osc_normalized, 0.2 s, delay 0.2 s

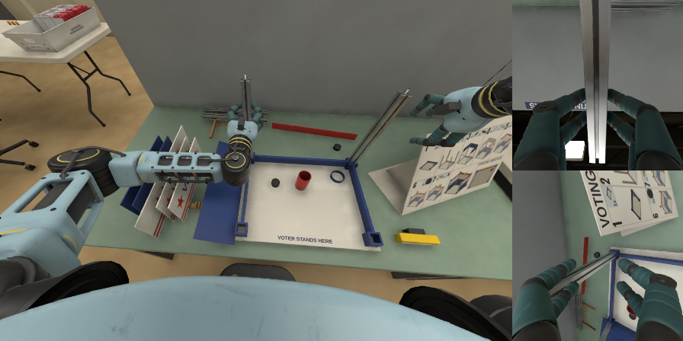R 488 -398 310, 52 -7 -85, -85 0 -52, 56, tips 19 -37 131, 19 36 131, -19 36 131, -19 -36 131. L 570 63 272, 100 -2 -1, 2 100 1, 19, tips 19 16 130, 19 -19 130, -19 -18 131, -19 17 130. Base. Camera 124 3 609, 55 4 -83, 7 -100 0

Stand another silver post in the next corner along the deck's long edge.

[0.000, 0.000, 0.000, 0.000, 0.000, 0.000, -0.02, 0.000, 0.000, 0.000, 0.000, 0.000, 0.000, 0.000, 0.000, 0.000, 0.000, 0.000, 0.000, 0.002, 0.002, -0.046, 0.000, 0.000, 0.000, 0.92, 0.000, 0.000, 0.000, 0.000, 0.000, 0.000, 0.000, 0.000, 0.000, 0.000, 0.000, 0.000, 0.000, 0.000, 0.000]
